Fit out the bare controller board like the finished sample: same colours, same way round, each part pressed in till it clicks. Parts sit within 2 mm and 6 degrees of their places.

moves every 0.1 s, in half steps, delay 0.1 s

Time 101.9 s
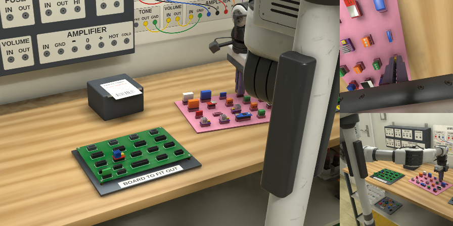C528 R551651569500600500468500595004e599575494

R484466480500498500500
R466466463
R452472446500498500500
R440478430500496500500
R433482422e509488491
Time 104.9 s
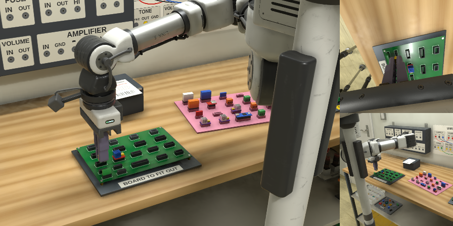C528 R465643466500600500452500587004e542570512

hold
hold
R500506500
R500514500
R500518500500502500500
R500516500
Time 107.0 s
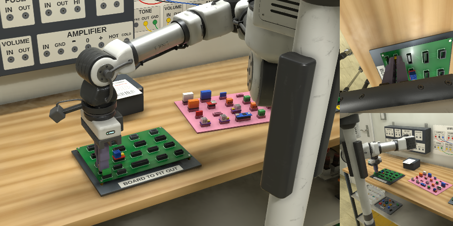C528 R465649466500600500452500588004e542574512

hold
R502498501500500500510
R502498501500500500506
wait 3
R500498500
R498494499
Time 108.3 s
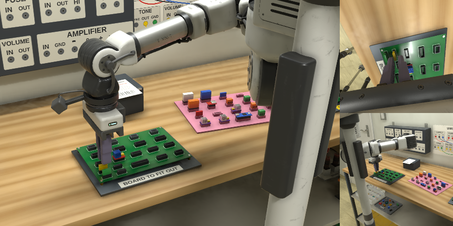C528 R467644468500600500452500588010e545571512

R555490574501502498500
R563492581501504498500
R565494584500504500500
R566496587500504500500
R566498587500506500500e580498471
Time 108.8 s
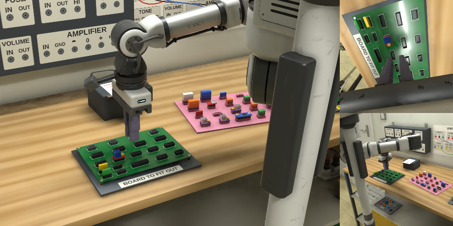C528 R481641488500600500454500589015e568567509

R567498585500506500500e576502469
R567498585500504500500
R567498585501504498500
R564500586501506498500
R564500586500506500500
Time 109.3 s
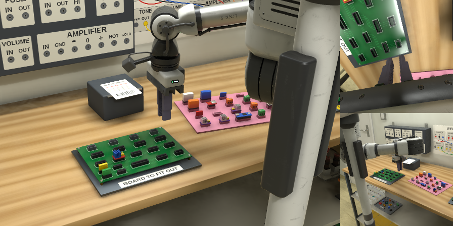C528 R499640511500600500458500591015e588566501

R567500585500504500500
R567500585502504501500
R564502586502506501500
R564502586
R565502584501504498500
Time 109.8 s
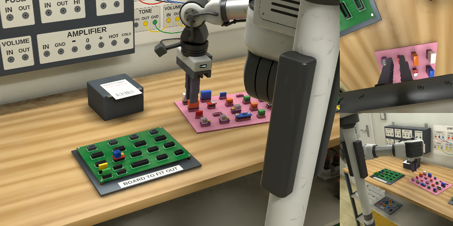C528 R516640535499600500463500593015e597566495

R567504585501506498500
R563506581
R556506572500504500500
R545508559500504500500
R536510547
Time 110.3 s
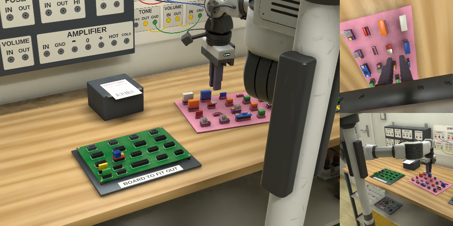C528 R534642558499600499467500594015e597568495

R525512534503502499500
R514512519
R505508507
R501504503
hold
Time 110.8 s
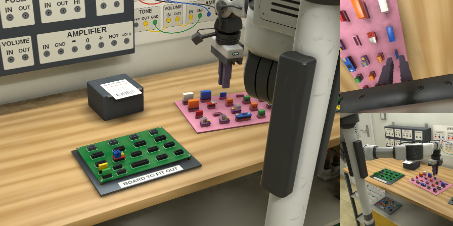C528 R539645565500600500468500595015e596570496

hold
hold
R500512500e499514502
R500524500500502500500
R498528499
R498526499
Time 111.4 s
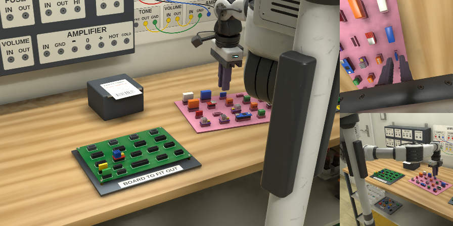C528 R539647565500600500468500595015e596572496

R500520500
R502514501
R500508500
R500506500
hold
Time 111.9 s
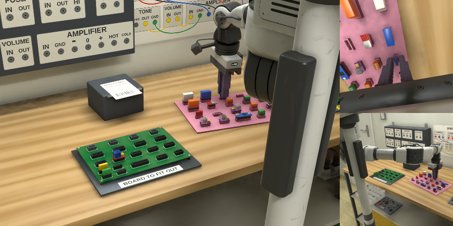C528 R539652565500600500469499595015e596575496

hold
R500498500500500500485
hold
hold
hold
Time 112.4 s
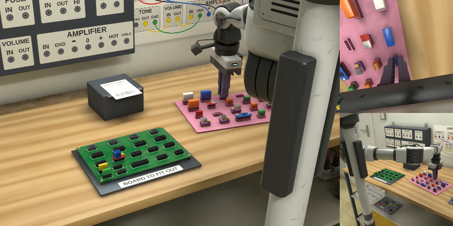C528 R539652565500600500469499595005e596575496

hold
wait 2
R500490500
R497478496
R492468486
R482464471498498499500
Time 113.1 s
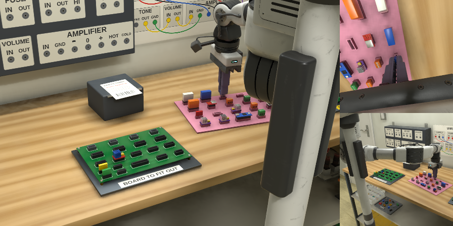C528 R538648563500600501469499595004e597572496

R469468453498496499500
R456474435499496502500
R449480424499496502500
R444482416500496500500
R443486413498496499500
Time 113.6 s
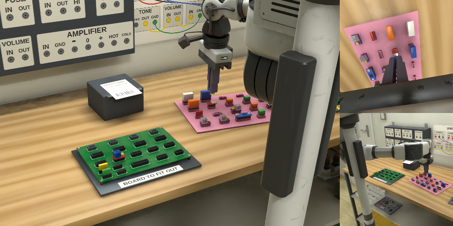C528 R526641546500600501465499594004e599567494

R441490412498496499500
R441492412499496502500
R441492412499494502500e492500507
R441492412
R441494412498496499500
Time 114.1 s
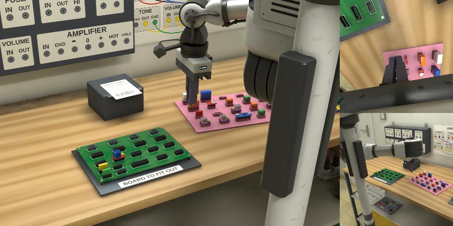C528 R513639524499600500462500592004e598565494

R441494412500494500500
R441496412500494500500
R441496412
R441496412498496499500
R442498411499494502500
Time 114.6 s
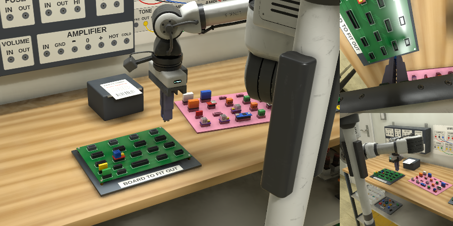C528 R496637498500600500458500591004e585563502

R442500411499494502500e432512531
R441502412
R442504415500496500500
R448508421500496500500
R455510432500496500500
